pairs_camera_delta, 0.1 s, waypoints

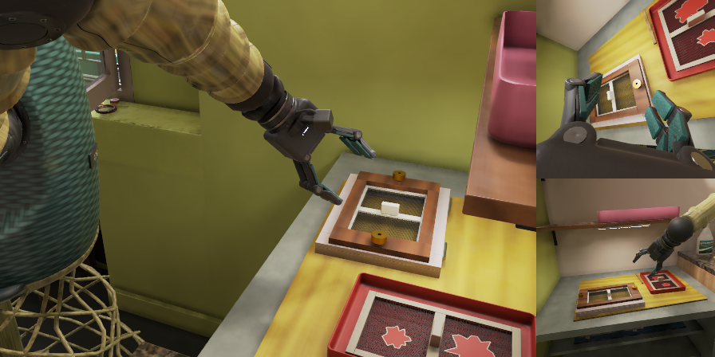R 125 -9 853, 69 57 44, -59 80 -10, 80. Camera 564, 0 -89 -45

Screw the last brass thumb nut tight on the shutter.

done
